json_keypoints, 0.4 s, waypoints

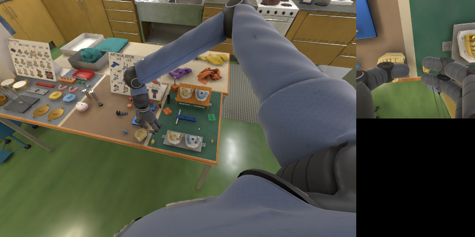R 631 -30 81, -1 1 -100, -68 -73 0, 20, tips 0 -22 159, 15 20 160, -15 20 160. Base. Head -20 52. Camera 128 -31 795, 58 -21 -79, -34 -94 0
{"arm": {"points": [632.6, -31.5, 201.0, 644.8, -15.9, 81.0, 617.9, -45.0, 81.0], "thumb": [0.0, -21.9, 158.7], "index": [15.2, 20.1, 160.4], "middle": [-15.2, 20.4, 160.5]}, "base": [0.0, 0.0, 0.000], "head": [-0.349, 0.907]}

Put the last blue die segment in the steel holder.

{"arm": {"points": [668.8, 33.7, 200.7, 669.4, 55.0, 81.0, 667.5, 15.2, 80.5], "thumb": [0.0, -22.1, 158.7], "index": [15.2, 20.2, 160.3], "middle": [-15.2, 20.5, 160.4]}, "base": [0.0, 0.0, -0.001]}
